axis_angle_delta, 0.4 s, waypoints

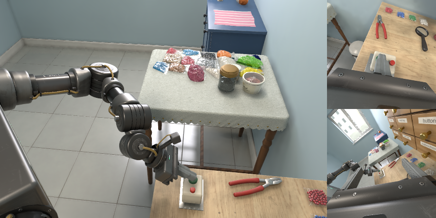R 366 -503 409, 72 63 -28, 55 -77 -32, 110. L 500 -128 77, 59 -52 -62, -66 -75 0, 0. Camera 139 -445 754, 47 59 -65, 78 -62 0

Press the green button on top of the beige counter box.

right position: 0.0 0.0 0.0
left position: 0.0 0.0 -0.7
